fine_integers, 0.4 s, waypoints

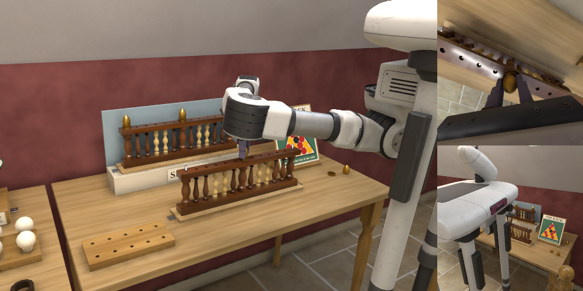R 660 56 177, 0 0 -100, 44 -90 0, 26. Base. Camera -121 853 635, 70 -61 -36, -65 -76 3
66008,5646,17680,-30590,-7143,20,2631,0,0,0

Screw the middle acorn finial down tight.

65997,5681,17671,-30212,8576,15,0,6,-3,-2
